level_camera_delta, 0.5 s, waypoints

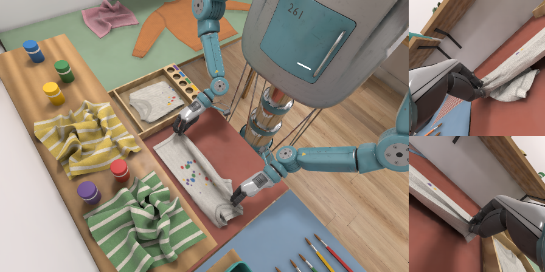R 0 814 505, -35 90 -27, -71 -44 -55, 0, tips 15 36 125, 22 50 125, 5 50 125. L 198 814 249, -35 90 -27, 71 44 55, 1, tips 16 -36 125, 22 -52 126, 4 -51 125. Base. Camera 866, 10 85 52, 99 -11 0

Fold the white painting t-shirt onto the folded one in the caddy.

R521515517497500505500t504530486i496480490m500491495 L521516517496500504499t503469486i496520490m500509495
